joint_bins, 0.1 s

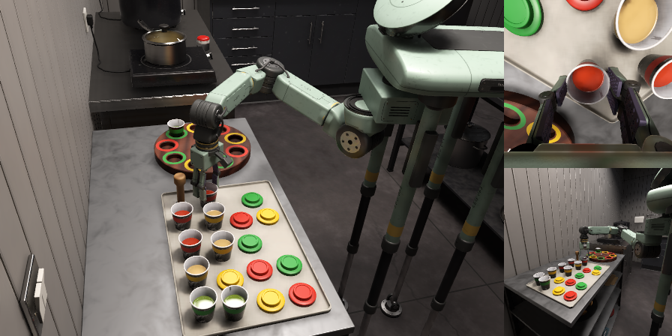R joints 45 104 -84 109 -75 91 -75, 679 89 866, 0 0 -100, 64 77 0, 55. Torso joints 585. Base. Camera 626 1120 1657, -6 -82 -57, -100 4 5

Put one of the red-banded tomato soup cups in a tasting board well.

128 128 128 128 128 128 128 98 128 128 128 128
